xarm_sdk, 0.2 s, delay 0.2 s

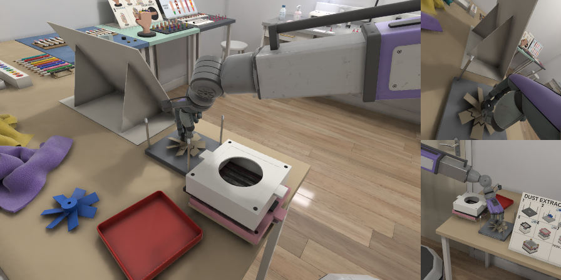R 732 50 820, -2 0 -100, 83 -56 -1, 17, tips 16 32 121, 24 64 123, 6 64 122, -8 28 67, -16 31 58. Base. Camera 391 517 1216, 40 -71 -58, -85 -52 5
arm.set_servo_cartesian([731.9, 50.1, 819.5, -179.3, 0.7, 55.8])
arm.set_gripper_position(153)
arm.move_thumb(16.0, 32.0, 121.4)
arm.move_index(23.9, 63.9, 122.5)
arm.move_middle(6.0, 63.6, 122.1)
arm.move_ring(-7.9, 28.3, 66.6)
arm.move_little(-16.5, 30.7, 57.7)
base.move(0.0, 0.0, 0.0)

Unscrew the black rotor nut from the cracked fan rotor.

arm.set_servo_cartesian([732.6, 49.7, 819.7, -179.6, 0.0, 99.2])
arm.set_gripper_position(18)
arm.move_thumb(16.7, 50.7, 114.3)
arm.move_index(22.2, 55.4, 120.5)
arm.move_middle(6.0, 52.9, 118.2)
arm.move_ring(-7.9, 28.8, 63.2)
arm.move_little(-16.0, 30.8, 58.2)
base.move(0.0, 0.1, 0.0)
